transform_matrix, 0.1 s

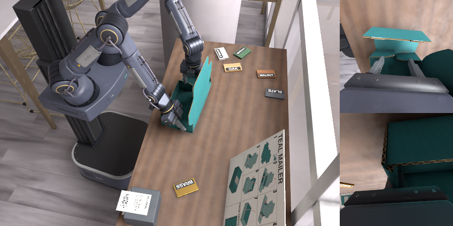R 547 -114 28, 55 0 -84, 0 100 0, 9. L 516 110 79, 1 0 -100, 100 -1 1, 68. Base. Camera 810 -831 1112, -26 56 -79, 93 36 -5
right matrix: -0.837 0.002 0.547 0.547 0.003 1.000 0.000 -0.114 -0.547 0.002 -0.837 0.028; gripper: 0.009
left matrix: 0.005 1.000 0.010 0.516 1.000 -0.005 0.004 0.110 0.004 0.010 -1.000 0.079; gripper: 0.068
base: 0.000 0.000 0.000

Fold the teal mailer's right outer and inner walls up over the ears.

right matrix: -0.840 0.011 0.542 0.546 0.013 1.000 0.001 -0.116 -0.542 0.008 -0.840 0.016; gripper: 0.008
left matrix: 0.005 1.000 -0.002 0.512 1.000 -0.005 0.004 0.111 0.004 -0.002 -1.000 0.066; gripper: 0.069
